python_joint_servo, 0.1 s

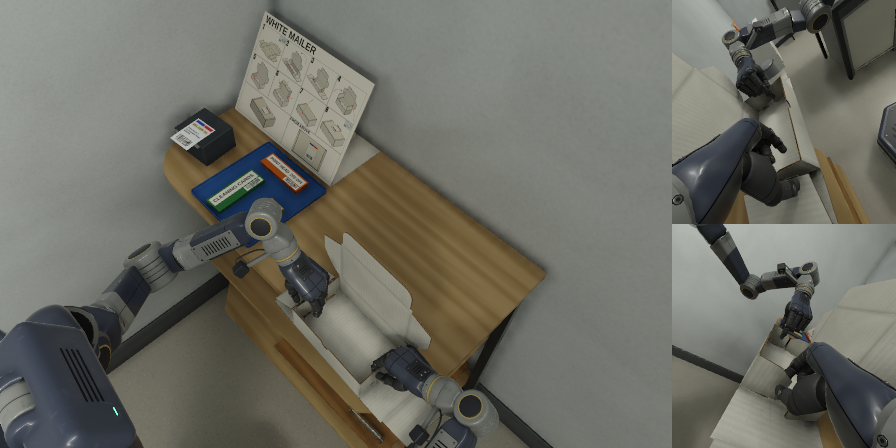R joints 34 53 -40 64 99 -96 -65, 515 -122 883, -13 48 -87, 9 88 47, 0, tips 16 44 122, 17 56 125, 6 45 63, -10 43 55, -22 42 51. L joints 33 66 -55 83 85 -91 -41, 502 91 905, 0 0 -100, -13 99 0, 26, tips 15 -19 124, 15 -75 126, 7 -44 74, -10 -40 66, -21 -39 59. Torso joints 476. Base. Camera 138 -393 2019, 41 43 -80, 73 -68 0
right.servo_j([0.591, 0.928, -0.704, 1.116, 1.736, -1.684, -1.126])
right.gripper.move(0.000)
right.move_thumb(0.016, 0.044, 0.122)
right.move_index(0.017, 0.056, 0.125)
right.move_middle(0.006, 0.045, 0.063)
right.move_ring(-0.010, 0.043, 0.055)
right.move_little(-0.022, 0.042, 0.051)
left.servo_j([0.570, 1.149, -0.969, 1.454, 1.476, -1.581, -0.715])
left.gripper.move(0.026)
left.move_thumb(0.015, -0.019, 0.124)
left.move_index(0.015, -0.075, 0.126)
left.move_middle(0.007, -0.044, 0.074)
left.move_ring(-0.010, -0.040, 0.066)
left.move_little(-0.021, -0.039, 0.059)
torso.move(0.476)
base.move(0.000, 0.000, 0.000)

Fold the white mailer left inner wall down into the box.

right.servo_j([0.586, 0.917, -0.708, 1.096, 1.732, -1.683, -1.138])
right.move_thumb(0.019, 0.071, 0.108)
right.move_index(0.022, 0.025, 0.108)
right.move_middle(0.006, 0.045, 0.062)
right.move_ring(-0.011, 0.042, 0.056)
left.servo_j([0.568, 1.199, -0.949, 1.448, 1.519, -1.599, -0.694])
left.gripper.move(0.060)
left.move_thumb(0.015, 0.009, 0.122)
left.move_index(0.015, -0.094, 0.126)
left.move_little(-0.021, -0.039, 0.060)
torso.move(0.475)
